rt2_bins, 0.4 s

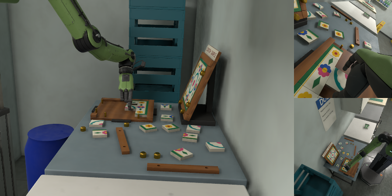R 400 -392 876, 10 -4 -99, -96 -28 -8, 41, tips 15 8 124, 15 85 125, 7 43 74, -10 40 66. Base. Camera -840 -835 1283, 92 27 -27, 29 -96 3

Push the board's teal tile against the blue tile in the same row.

0 141 133 129 132 126 128 147 128 128 128 128 128 128 128 128 128 128 128 128 128 128 128
